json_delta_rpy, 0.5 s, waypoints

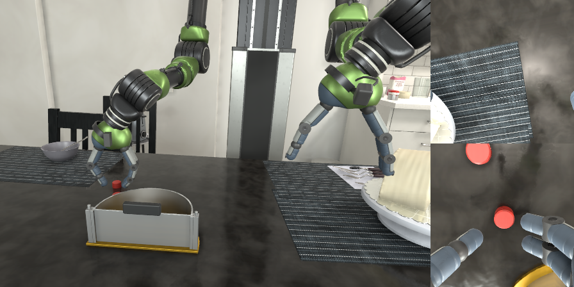R 509 -330 54, 0 0 -100, -28 96 0, 36, tips 0 -27 145, 12 26 146, -12 26 146. L 619 149 202, 0 0 -100, -14 -99 0, 126, tips 0 75 145, 12 -74 147, -12 -74 147. Base. Camera 1083 16 346, -95 -16 -28, -18 98 4

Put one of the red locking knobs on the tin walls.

{"right": {"position": {"x": -2.0, "y": 0.6, "z": -35.2}, "rotation": {"roll": -0.3, "pitch": 0.1, "yaw": -0.1}, "grip": 0.29, "thumb": {"thumb_x": 0.0, "thumb_y": -0.3, "thumb_z": -0.3}, "index": {"index_x": 0.0, "index_y": 0.0, "index_z": -0.1}, "middle": {"middle_x": 0.0, "middle_y": 0.4, "middle_z": 0.1}}, "left": {"position": {"x": -0.5, "y": 0.2, "z": 0.2}}, "base": {"forward": 0.2, "left": 0.1, "turn_left": 0.0}}
